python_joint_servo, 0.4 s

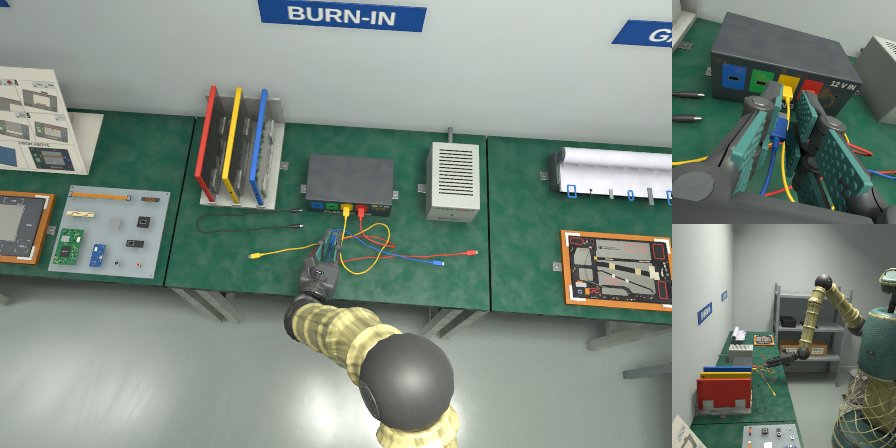R joints 133 5 9 114 49 61 156, 831 -314 108, 72 -58 -38, -62 -79 1, 15. Torso joints 552. Base. Camera 468 -171 1306, 31 -13 -94, -39 -92 0
arm.servo_j([2.328, 0.094, 0.152, 1.995, 0.859, 1.057, 2.721])
arm.gripper.move(0.015)
torso.move(0.552)
base.move(0.000, 0.000, 0.000)

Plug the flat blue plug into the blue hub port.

arm.servo_j([2.231, 0.199, 0.241, 1.941, 0.613, 1.108, 2.674])
arm.gripper.move(0.000)
torso.move(0.554)
